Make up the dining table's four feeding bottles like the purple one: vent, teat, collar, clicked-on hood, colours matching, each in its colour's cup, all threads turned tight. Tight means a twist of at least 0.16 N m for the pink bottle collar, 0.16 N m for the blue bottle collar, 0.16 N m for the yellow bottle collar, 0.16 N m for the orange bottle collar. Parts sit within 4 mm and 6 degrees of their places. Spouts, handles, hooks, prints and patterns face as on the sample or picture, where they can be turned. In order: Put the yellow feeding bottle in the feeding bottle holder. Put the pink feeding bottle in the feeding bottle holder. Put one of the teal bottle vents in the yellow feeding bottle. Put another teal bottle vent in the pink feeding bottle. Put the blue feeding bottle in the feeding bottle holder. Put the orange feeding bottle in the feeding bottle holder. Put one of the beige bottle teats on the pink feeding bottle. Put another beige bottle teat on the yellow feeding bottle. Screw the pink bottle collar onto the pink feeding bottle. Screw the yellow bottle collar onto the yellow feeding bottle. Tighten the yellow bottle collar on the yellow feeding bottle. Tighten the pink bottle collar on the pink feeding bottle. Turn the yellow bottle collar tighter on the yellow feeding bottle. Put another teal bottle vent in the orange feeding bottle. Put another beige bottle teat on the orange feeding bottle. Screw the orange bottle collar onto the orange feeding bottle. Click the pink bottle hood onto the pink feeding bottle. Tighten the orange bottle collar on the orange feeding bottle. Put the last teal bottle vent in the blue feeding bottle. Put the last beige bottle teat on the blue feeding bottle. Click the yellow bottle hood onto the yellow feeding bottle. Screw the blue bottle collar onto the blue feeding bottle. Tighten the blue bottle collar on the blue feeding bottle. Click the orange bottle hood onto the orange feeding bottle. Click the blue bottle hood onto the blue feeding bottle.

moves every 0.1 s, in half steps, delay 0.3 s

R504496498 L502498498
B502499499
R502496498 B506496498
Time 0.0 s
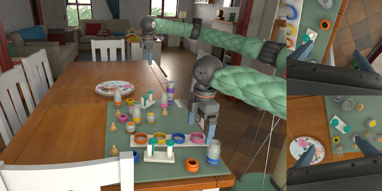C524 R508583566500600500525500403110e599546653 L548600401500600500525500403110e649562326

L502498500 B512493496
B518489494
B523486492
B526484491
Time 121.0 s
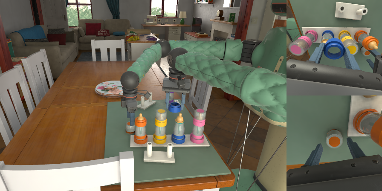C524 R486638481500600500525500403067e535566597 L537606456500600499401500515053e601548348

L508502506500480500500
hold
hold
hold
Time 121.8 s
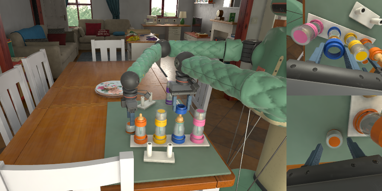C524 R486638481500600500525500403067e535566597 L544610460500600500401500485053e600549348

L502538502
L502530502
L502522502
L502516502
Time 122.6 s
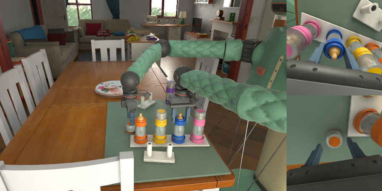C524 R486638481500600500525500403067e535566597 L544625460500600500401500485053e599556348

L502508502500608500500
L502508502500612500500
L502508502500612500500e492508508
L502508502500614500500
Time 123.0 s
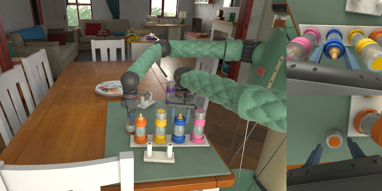C524 R486638481500600500525500403067e535567597 L544625460500600500401500517053e599556348

L502508502500612500500
L502508502500612500500e496512502
L502508502500612500500e496508502
L502508502500616500500e494512504
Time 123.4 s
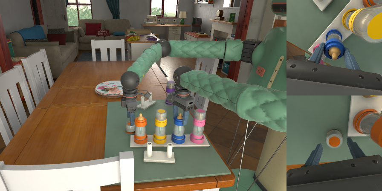C524 R486637481500600500525500403067e535566597 L544625460500600500446500584053e599556348

L502508502500614500500e494510504
L502508502500614502500e494512506
L502508502500610502500e496510504
L502508502500614500500e494510506
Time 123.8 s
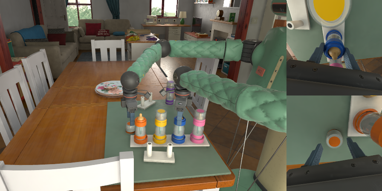C524 R486637481500600500525500403067e535567597 L544625461501600500537500593053e599556348

L502508500500612500500e494512506
L504508500500614500500e498512500
L504508500500614500500e496510504
L502508502498614500500e494510504
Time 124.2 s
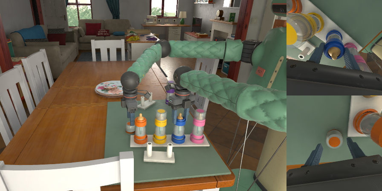C524 R486638481500600500525500403067e535567597 L544625461500600500593500537053e599556349

L502508502498614500500e492510506
L502508500500614500500e496512502
L502508500500612500500e498512500
L502508500500612500500e494512506
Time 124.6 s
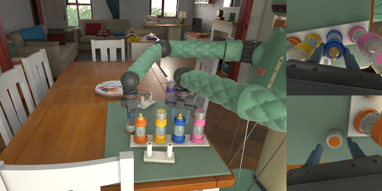C524 R486638481500600500525500403067e535567597 L544625461500600500590500456053e599556349

L502508502500612500500e496510502
L502508500500612500500e494510506
L502508500500614500500e494512506
L502508500500610500500e494510506
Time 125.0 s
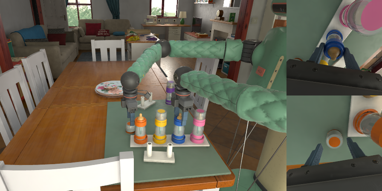C524 R486638481500600500525500403067e535567597 L544625461500600500537500407053e599556348

L502508502500612500500e496508502
L502508502500606500500
L502508502500570500500
hold
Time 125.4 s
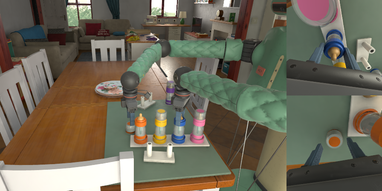C524 R486638481500600500525500403067e535566597 L544626460500600500449500414053e599556348

hold
hold
L502502502500500500514
L502498502
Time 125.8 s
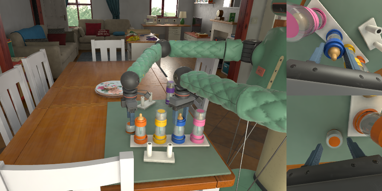C524 R486638481500600500525500403067e535567597 L544626460500600500419500441053e599556348

L502496502
L504494502500494500500
L504492502500456500500
L502494502500412502500e496500504
L502494502500392502500
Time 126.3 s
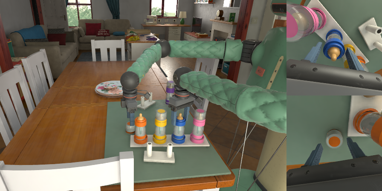C524 R486638481500600500525500403067e535567597 L544626460500600500419500441067e599556348

L502494502500388500500
L500494502500390500500e494504504
L500496500500390500500
L502494502500388500500
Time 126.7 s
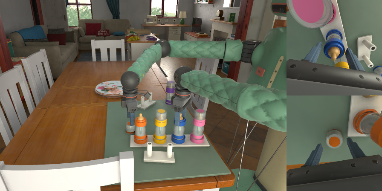C524 R486638481500600500525500403067e535567597 L544625460500600500460500408067e599556348

L504496502500390500500e494502506
L502494502500392500500
L502494502500392500500
L502494502500388500500e496504502
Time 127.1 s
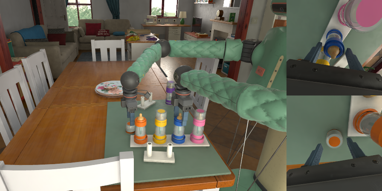C524 R486638481500600500525500403067e535566597 L544624460500600500531500405067e599556348

L502496502500388500500
L502494502500390500500
L502496502500388500500e494502506
L500494500500390502500
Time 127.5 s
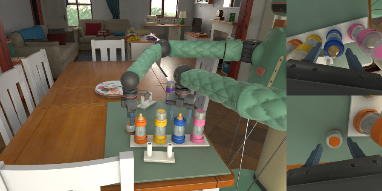C524 R486638481500600500525500403067e535566597 L544624460500600500595500468067e599555348

L502494502498390502500
L502494502500388500500e494502506
L502494502500388500500
L502494502500388500500
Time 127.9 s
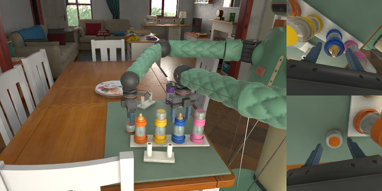C524 R486638481500600500525500403067e535566597 L544623460500600500588500547067e599554348

L502494502500388500500e494500506
L502494502500388500500
L502494502500388500500
L502496502500392500500e494500506
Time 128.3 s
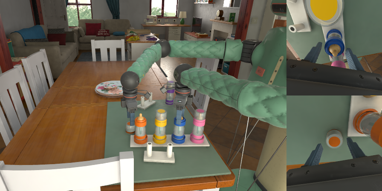C524 R486638481500600500525500403067e535566597 L544623460500600500525500597067e599553348

L500494502500398500500
L502494502500436500500
L502498502498478500500
L502498502
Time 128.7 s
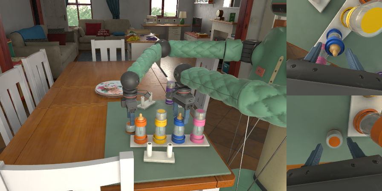C524 R486638481500600500525500403067e535566597 L544622460500600500445500584067e599552348

L502498502500500500500
R502500502 L502498502500500500469
R500512500
R500524500
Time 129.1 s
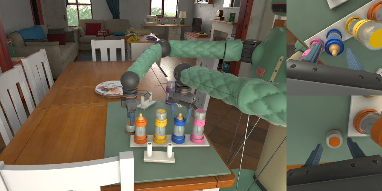C524 R486638481500600500525500403067e535566597 L544622460500600500424500565067e599551349

R502530502
R502530502
R502528502
R502522502 L502498502500500502492
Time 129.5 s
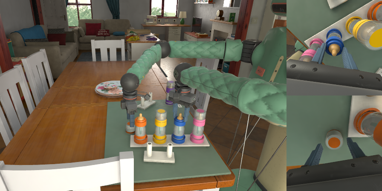C524 R486641481500600500525500403067e535568597 L544622460500600500424500565043e599552349

R502512502 L502504502
R502506500500500500480 L502510502502508500500
L500512502502544500500
R500500502 L500514502500584500500e492516506
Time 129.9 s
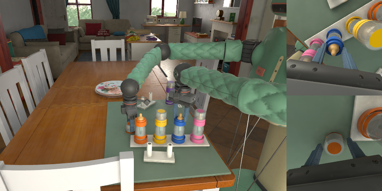C524 R486647481500600500525500403067e535571596 L544622460500600500424501565043e599551349

L502514502500602500500e494512504
L502516502500606500500e494516504
L502518502500610500500e496518500
L502520500500606500500e494520504
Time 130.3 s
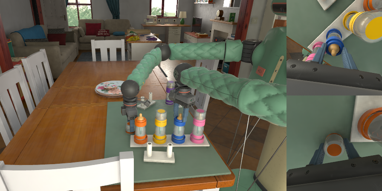C524 R486648481500600500525500403051e535572596 L544622460500600500447500585043e599552349

R502494500 L502520500500606500500e496518502
R502484500 L502522502500610500500e494518504
R502462500 L502522502500608500500
R502440498 L504524500500608500500
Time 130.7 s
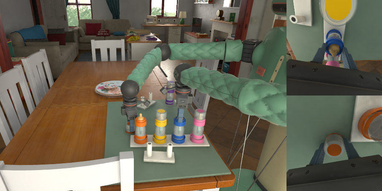C524 R486648481500600500525500403050e535572596 L544622461500600500513500599043e599552349

R506418494 L504526500500608500500
R510402488e498456490 L502526500500608500500e494518504
R514394482e496450484 L502528502498608500500e492514506
R516396476e496454478 L502530502498606500500e492520506
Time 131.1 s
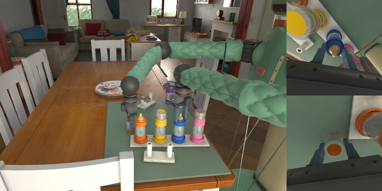C524 R486641481500600500525500403050e535569596 L544622461500600500585500552043e599553348

R518398472500500500500 L502532500500608500500e494522504
R520408468 L502534500500610500500e494522504
R528436460 L502534500500608500500e496524500
R532462448 L502536500500608500500e494524504
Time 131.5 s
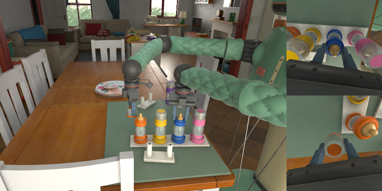C524 R488623478500600500525500403050e534558595 L544622461500600500599500486043e599553349

R534494446 L502536500500606500500e494524504
R534506446 L502536502500610500500e494522504
R524508462 L504536502500610500500e494526504
R516504480 L504536502500610500500e494526504
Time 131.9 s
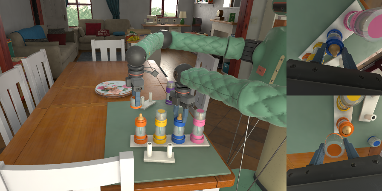C524 R494606468500600500525500403050e534551588 L544623461500600500552500414043e599554349

R506498496 L504536502500612500500e496522502
L504536502500606500500e496522502
R500498502 L504536502500580500500
L504538502500552500500
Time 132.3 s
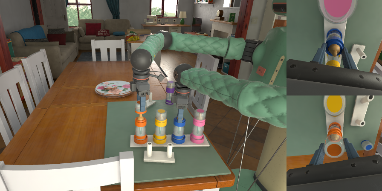C524 R499607459500600500525500403050e533551581 L543623460500600500476500403043e599554349

L504538502500534500500
L504538502500522500500
L504538502500514500500
hold
